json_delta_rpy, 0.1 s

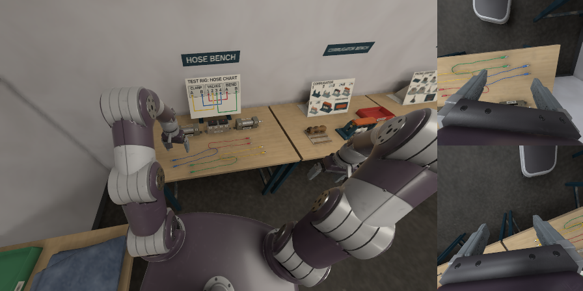R 345 -400 331, 0 0 -100, 0 100 0, 94. L 450 275 291, 0 0 -100, 0 100 0, 94. Base. Camera 12 10 900, 62 7 -78, 12 -99 0

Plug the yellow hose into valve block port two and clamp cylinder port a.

{"right": {"position": {"x": -0.4, "y": -0.2, "z": 0.0}}, "left": {"position": {"x": -0.4, "y": -0.2, "z": 0.2}}, "base": {"forward": 13.7, "left": -5.2, "turn_left": 0.7}}
